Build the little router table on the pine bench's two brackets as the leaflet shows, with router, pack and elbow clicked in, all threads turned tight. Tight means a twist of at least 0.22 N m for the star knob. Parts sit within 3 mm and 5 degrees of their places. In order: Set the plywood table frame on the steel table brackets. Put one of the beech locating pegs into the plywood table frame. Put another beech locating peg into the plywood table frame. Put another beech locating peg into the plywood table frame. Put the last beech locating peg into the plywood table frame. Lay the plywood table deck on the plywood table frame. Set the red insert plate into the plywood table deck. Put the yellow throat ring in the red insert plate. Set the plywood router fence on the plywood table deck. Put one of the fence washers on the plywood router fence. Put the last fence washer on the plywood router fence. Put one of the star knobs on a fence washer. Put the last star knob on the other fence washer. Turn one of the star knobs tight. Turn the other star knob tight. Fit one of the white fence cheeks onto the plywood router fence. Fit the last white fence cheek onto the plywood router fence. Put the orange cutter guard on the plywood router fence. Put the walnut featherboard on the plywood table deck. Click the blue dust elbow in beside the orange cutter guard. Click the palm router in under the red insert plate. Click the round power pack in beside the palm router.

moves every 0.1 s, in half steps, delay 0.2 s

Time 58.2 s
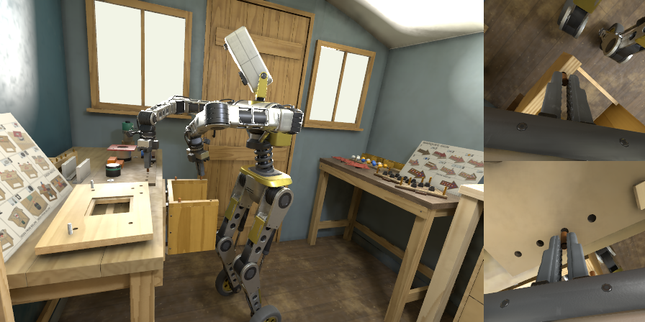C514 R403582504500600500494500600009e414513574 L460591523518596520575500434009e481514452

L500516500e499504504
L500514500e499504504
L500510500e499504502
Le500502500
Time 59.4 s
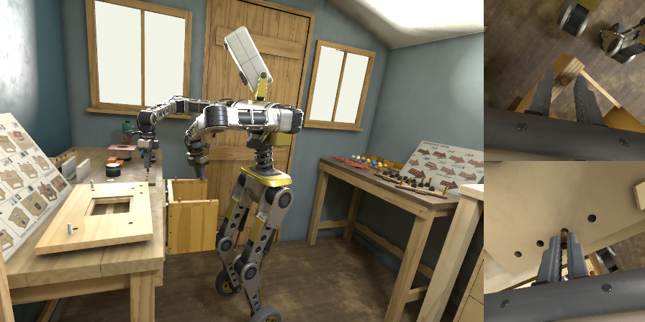C514 R403582504500600500494500600009e414513574 L460595523518596520575500434027e481516453

L502452488
L508446458499498502500e519458462
L515454425e537458436
L519458407500500500500e549468426
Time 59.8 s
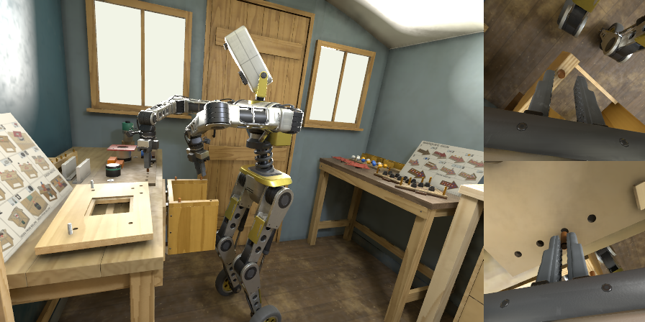C514 R402582504500600500494500600009e414513574 L461587519517597520575500434027e483510448

L520460405e558472425
L520462405
L520462405
L522462406
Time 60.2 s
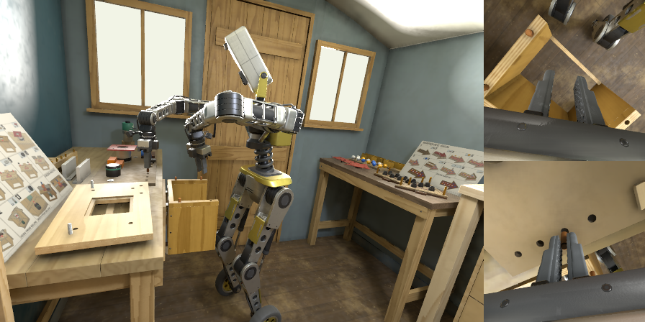C514 R402582504500600500494500600009e414513574 L465578499517597520575501434027e496504432

R505498498 L522462406499502497500e567476451
R527490484 L522462406
R552482467501500498500 L520464405
R576482456501502498500 L522464406
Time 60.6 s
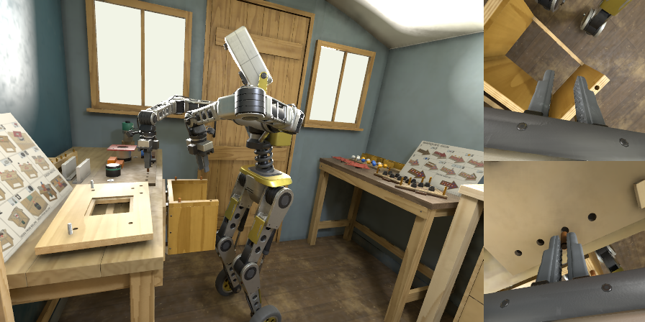C514 R405581503500600500494500600009e414512573 L470570478518596519575500434027e511499420

R590486453501502498500e505490455 L522462406
R598494453501500498500e507490448 L522462406501500498500
R602500455e511494444 L522464406
R602504455 L522464404e560490487
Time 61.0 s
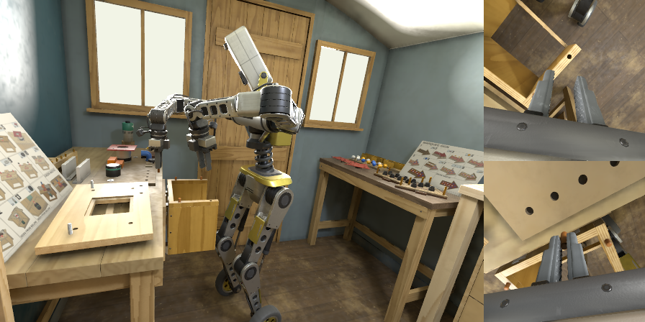C514 R423578493501600501495499600009e415510563 L474562458518596520575500434027e527498413

R602506457501500498500 L524462407
R603510457 L522464410
R605516460 L523468415
R603514459 L520472429
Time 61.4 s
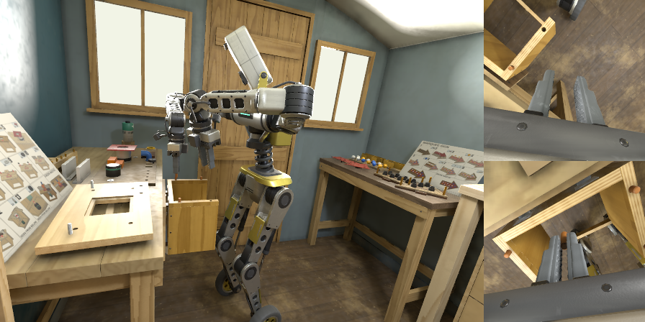C514 R445579484502600501495499600009e419510549 L479554438518596520575500434027e539497410

R602518463 L518478449
R597522464500498500500 L510488472
R590522465
R572524474499500502500
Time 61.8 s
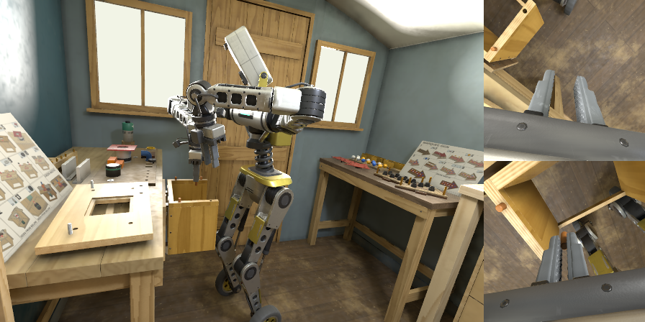C514 R467583475502600501494499600009e427514533 L483549426518596520575500434027e545498409

R548522485497500503500
R522514493
hold
hold
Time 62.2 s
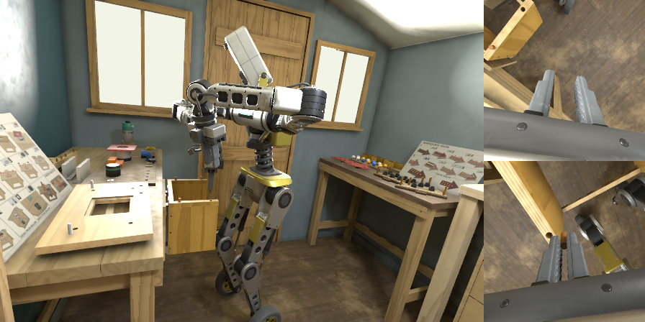C514 R479587471500600500494500600009e434517525 L483549426518596520575499434027e545498409

R500500500
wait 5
R503502484 L471512498497486501540e480492504
R507504468 L439526498495470502540
R506508470 L415534494490456503540
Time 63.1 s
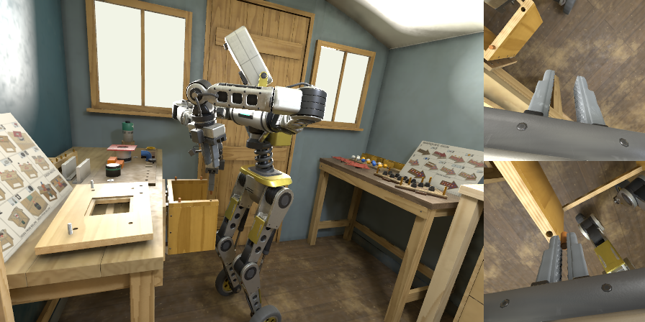C514 R479588471500600500494500600009e435517525 L482549426518596520576499435028e543497410

R503510480 L403536492489448502518
R501514490 L396536490487444502500
R501516496 L392536488485442501500e410504528
R498516499 L393538486485440501500e409502537
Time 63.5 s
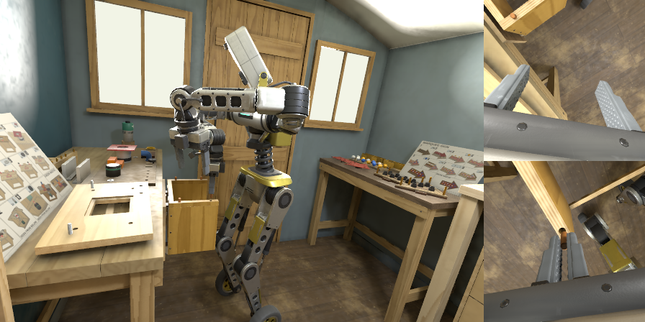C514 R480589465500600500494500600009e438519522 L464557425510598518593497463084e527498413

R497516501 L395538485485440501500
R500516500 L401544485482440502500
R500520500 L412548487482442502500
R500516500 L436548489484452503500
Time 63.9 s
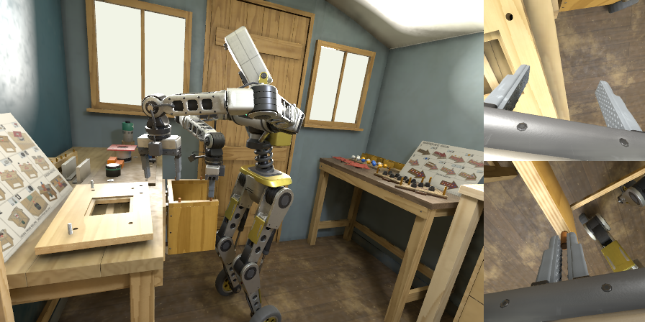C514 R480593465500600500494500600009e438521521 L441565422504599510600495507084e508501422

R500514500 L463542491488464504500
L485526495492480504500
hold
R500502500
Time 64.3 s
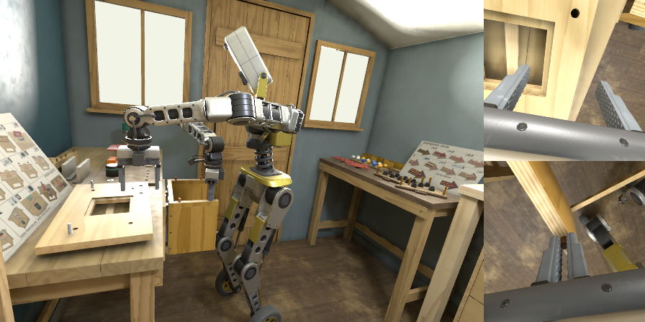C514 R480596465500600500494500600009e439523521 L429574420500600501592499539084e499506427

hold
R500502500500500500518
hold
hold
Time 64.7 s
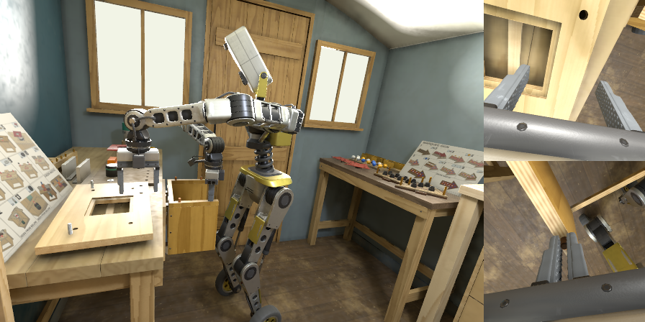C514 R480596465500600500494500600018e439523521 L429574420500600500592500540084e500506427

L500500500
L500504500
L503520499
L504536499
L504542499
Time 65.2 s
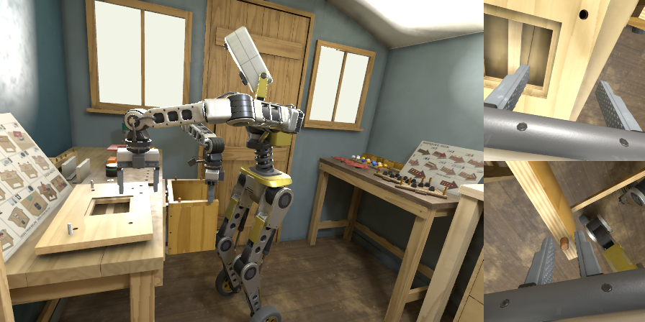C514 R480596465500600500494500600027e439523521 L429575420500600500592500540084e500507427

R500494500e501490496 L502540501e495514502
R499470502502504501500e499476497 L500536500
R490448505501510503500 L499530502
R458446513502522505500 L500520500
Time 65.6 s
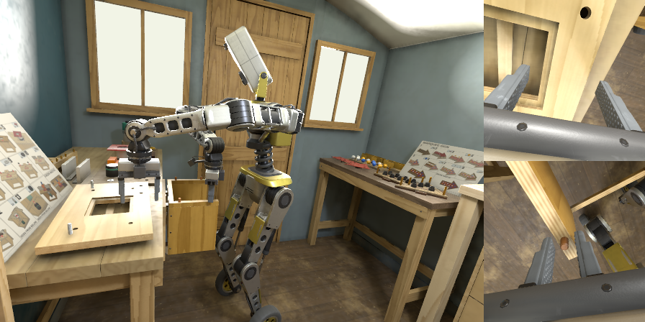C514 R480595465500600500494500600027e438520521 L430584420500600500592500540084e499511428

R423458520504536508500 L500506500500500500460
R404468526504540508500 L500500500500500500460
R399474529504538506500 L500500500500500500460
R399478529502536505500e462476550 L500498500500500500490e499500502
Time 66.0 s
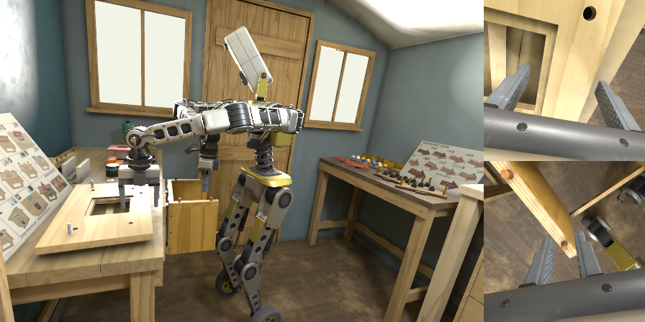C514 R468585468496600503514498599027e432514528 L430587420500600500592500539058e499512428

R400480531502536505474 L500500500500500500490
R402478534502534505500 L500500500500500500490
R401478536501534504500 L500496500
R404480539501532503500 L500482500
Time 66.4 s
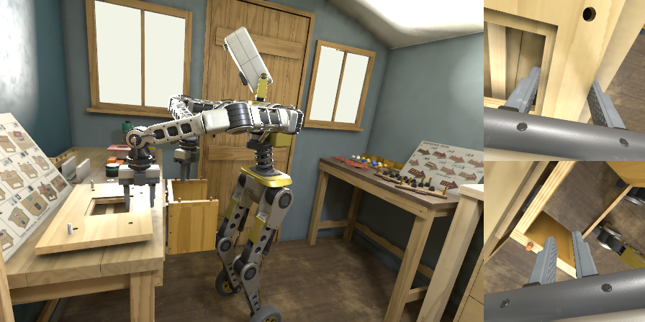C514 R447580475494600506540497591000e424510539 L430587420500600500592500539058e499512428

R405480543501532503500 L500464500
R406480546501532504500e480486552 L499452502497502501500
R407478549499532504500e483480556 L507444511496506505500
R411480550499532502500 L530458536496508505500
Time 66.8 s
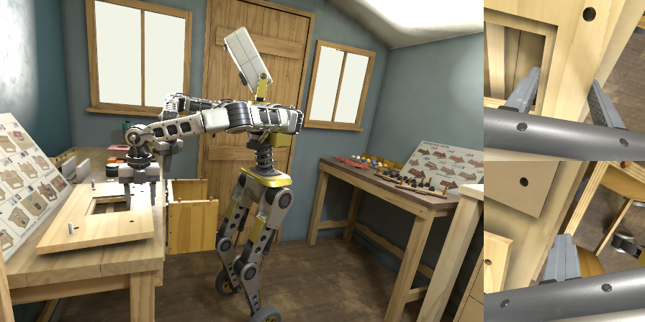C514 R426575484493599508562498579000e419508551 L430583420502600501592497539058e499509428

R412480552499534502500 L554472559499508504500
R414478555499532504500 L569484576501508503500e557462464
R414478559499532504500 L571490582e552466471
R416480560497532501500 L575496585501504503500e543472479
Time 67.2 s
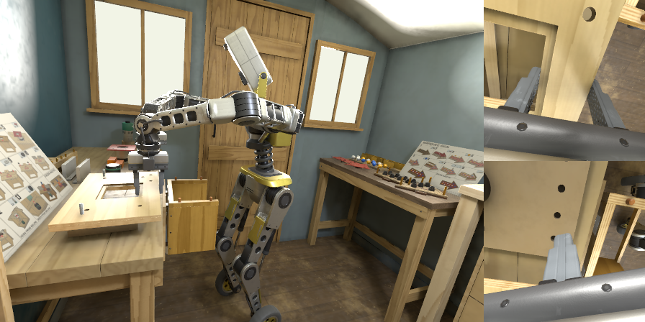C514 R404570496494599509581500559000e416505563 L440576431502600500594498533058e508501421

R418480561497534501500 L575500583e537474485
R421480564497534501500 L575502583e531476490
R424480569497532501500 L575502583e523482493
R425480571496532501500 L575502583501502503500e516486495
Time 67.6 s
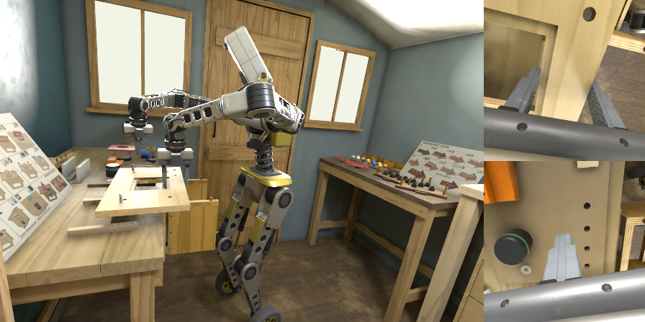C514 R388567508495600509592501540000e415504572 L455577447502600500595498532058e516496418

R425482571496534501500 L573504582e506490500
R429482573496536501500 L571506582e496490505
R432484574496536501500 L567508576501500504500e488492511
R436486575494536500500 L552508558498500506500
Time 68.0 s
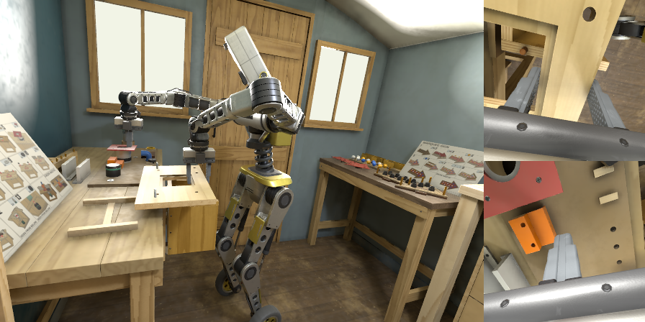C514 R370562525498600506599502512000e415504579 L473579467503600501595497532058e517494418

R444490572494536498500 L536508538
R458498555494532498500 L517504518
R473504535494526498500
R488504517496516501500
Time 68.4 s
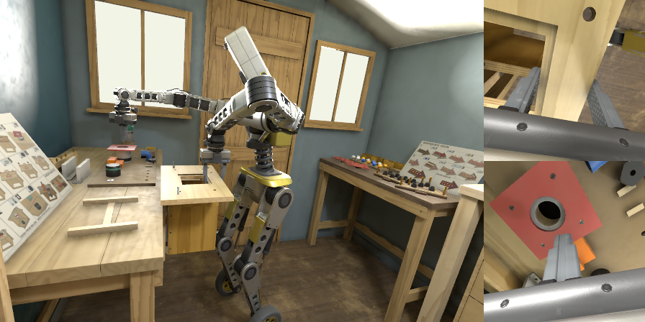C514 R359560539500600502599500488000e415505583 L482581476502600501595498532058e514494420

R496502505
L498494499498500506500
R500500500500500500500 L498494499497500508500
hold
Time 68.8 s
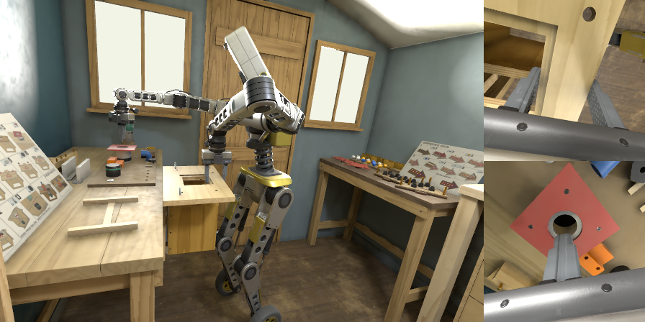C514 R356561542500600500598500479000e415506584 L482581476502600501595498532058e514494420

hold
R502522501 L489500526
R504544501 L479506554496500505500
R503552503500502500500 L473508573
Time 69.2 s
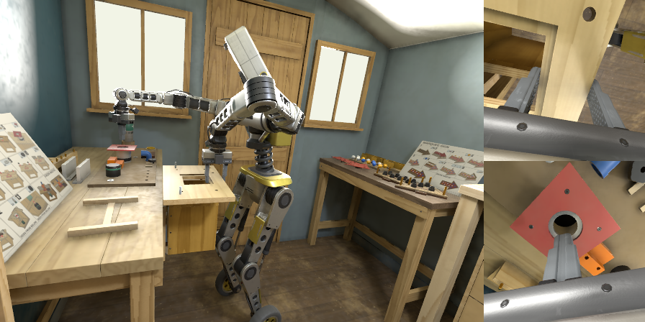C514 R356561542500600500598500478000e415507584 L482581476501600501595499532058e511494421

R501546503 L475506574e432506555
R502540501 L481508555e450506546
R502536501 L486510535e468508531
R500522500 L491512520e482510517
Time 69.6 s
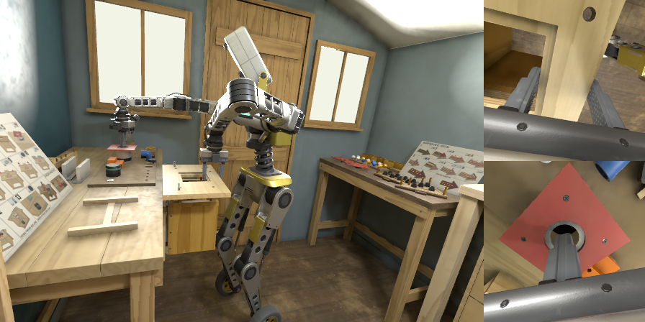C514 R356571543500600500597500478000e415511585 L477584491501600499595500532058e497496432

R500508500500500500532 L496514511498500506500e488510511
Re501494496 L498518506e487510513
L496518505e490510509
L497516503e494508506
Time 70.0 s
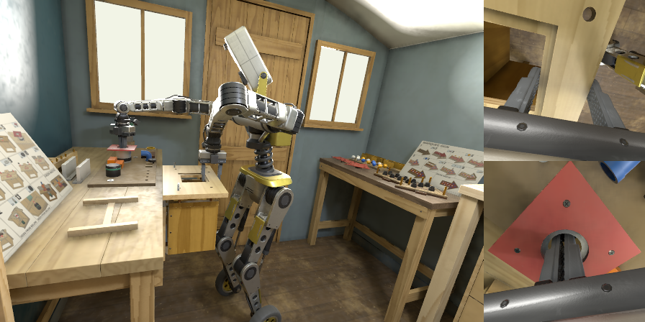C514 R357576543500600500597500478017e415512584 L475589496500600499595500532058e493500435

L497514501e494508504
L498512499e494506506
L501514498e493504508
R501490498 L503518499e494510506
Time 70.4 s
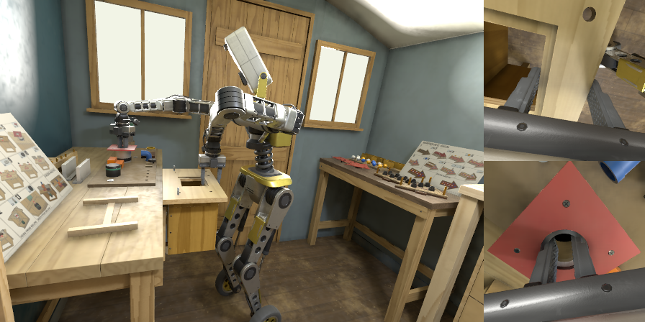C514 R356576543500600500597500478019e415512584 L475592496499600500595501532058e492502436

R501480498 L503522499e494516506
R499472497 L503524499e494518504
R498474499 Le494518504
R498484499 Le495516502
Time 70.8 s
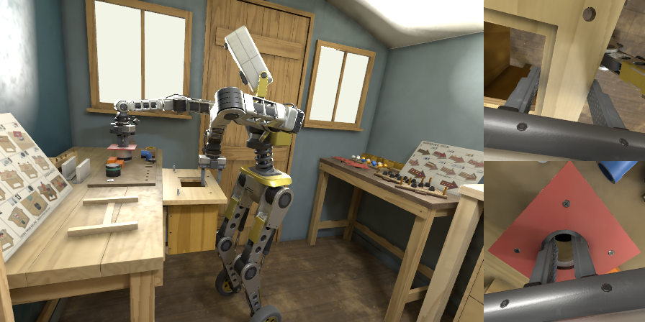C514 R357573542500600500597500478019e415511584 L474593496497600499595503532058e492502436

Le494512506
R498496499
hold
hold
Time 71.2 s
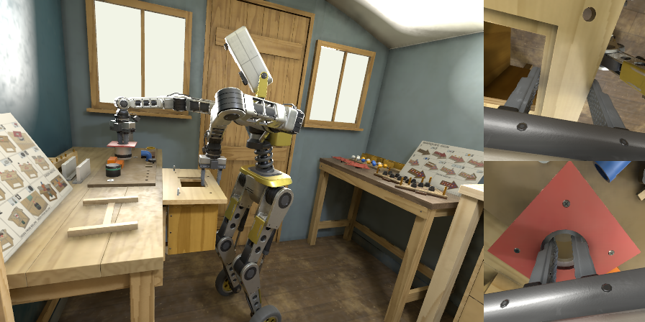C514 R357571543500600500597500478019e415510585 L474593496497600499595503532058e492502436

hold
hold
hold
L503522497
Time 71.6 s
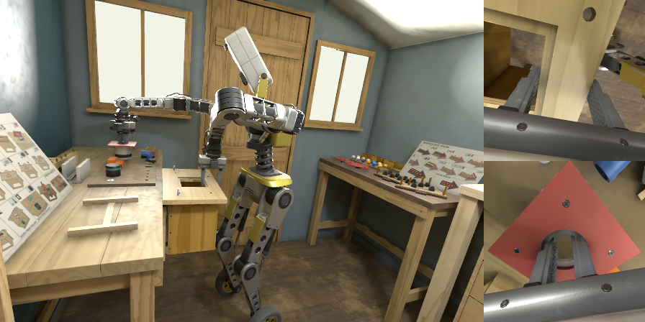C514 R357571543500600500597500478019e415510585 L474593496497600499595503532058e492502436

L503512497
L503504497
L501502498
hold
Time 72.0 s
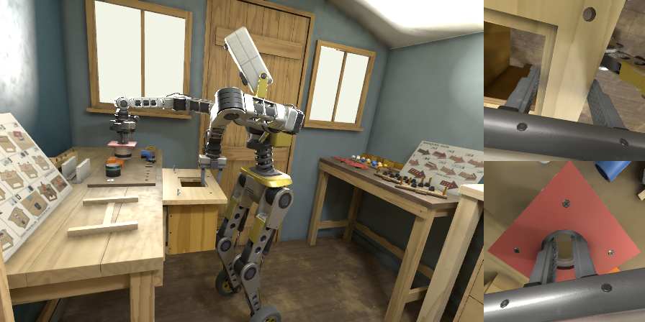C514 R357571543500600500597500478020e415510585 L475593496498600499595502532058e492502436

L501502498
hold
L501502496
hold
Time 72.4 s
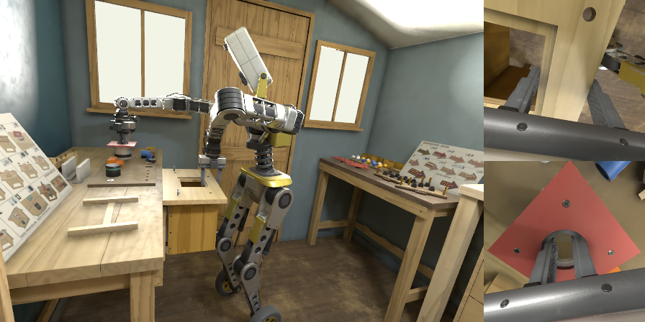C514 R357571542500600500597500478020e415510585 L475593496498600499595502532058e492502436

L503502497
hold
L504502499
hold
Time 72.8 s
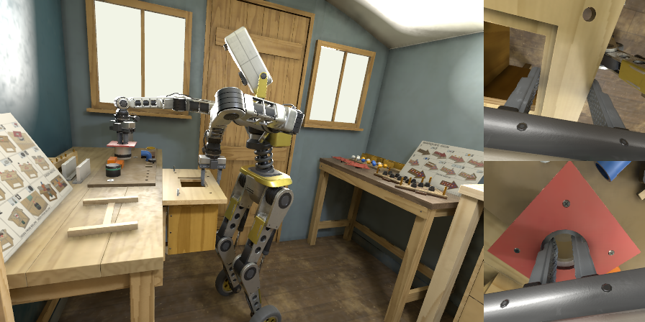C514 R357571542500600500597500478020e415510585 L475593496498600499595502532058e492502436

L502502501
L501502503
L499502504
L497502501
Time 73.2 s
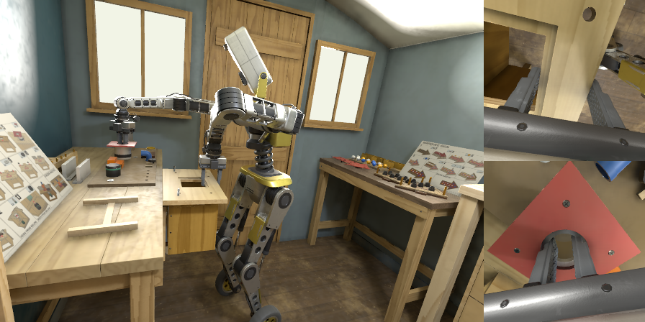C514 R357571542500600500597500478020e415510585 L475593496498600499595502532058e492502436

L496502499
hold
L497502497
L499502496
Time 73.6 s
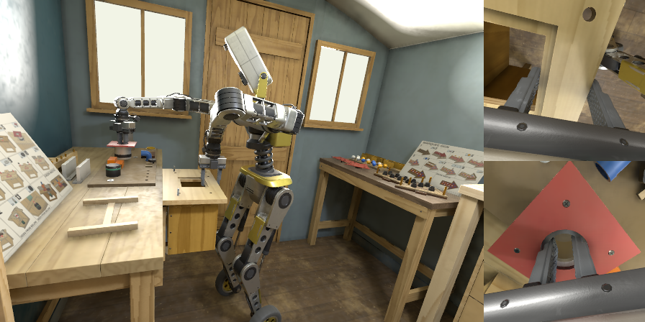C514 R357571542500600500597500478020e415510585 L474593496498600499595502532058e492502436

hold
R500498500 L501502496
L503502497
L505502498
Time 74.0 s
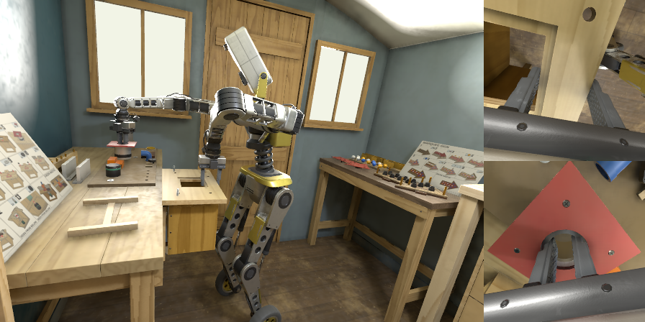C514 R357571543500600500597500478020e415510585 L474593496498600499595502532058e492502436

L506502500
L504502501
L501502503
L499502504
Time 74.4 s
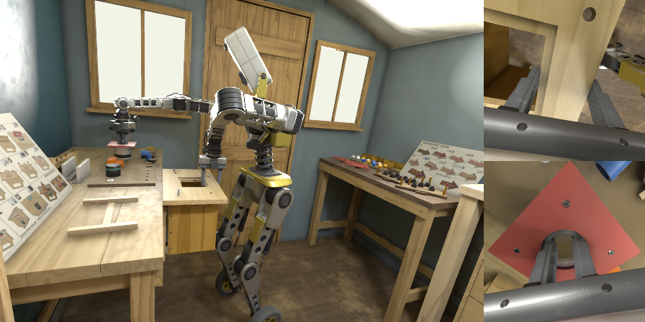C514 R357571543500600500597500478020e415510585 L475593496499600500595501532058e492502436

L497502503
hold
L498502499
L499504496
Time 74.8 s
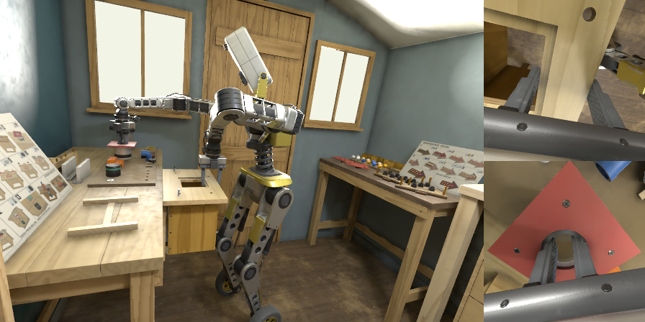C514 R357571542500600500597500478020e415510585 L475593497499600500595501532058e492503436

L499508496e497502503
L499514497e494504506
L499518497e494510506
L499522497e494514506
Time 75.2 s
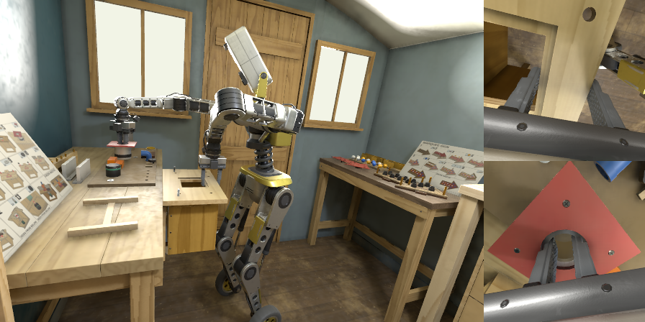C514 R357571543500600500597500478020e415510585 L475593496499600499595501532058e492502436

L499524497e494516504
Le494516504
hold
hold
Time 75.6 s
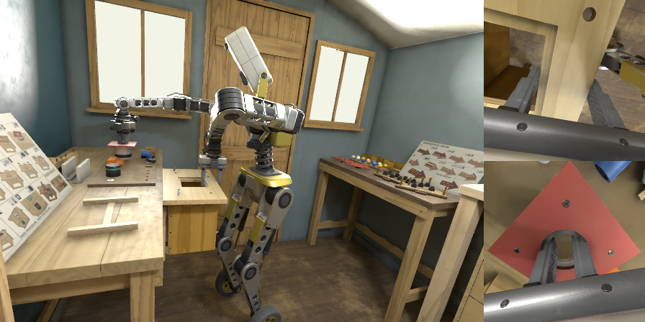C514 R357571543500600500597500478020e415510585 L475593496497600499595503532058e492503436

hold
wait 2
L501512498
L501498498e499496502
L499486497e501488503
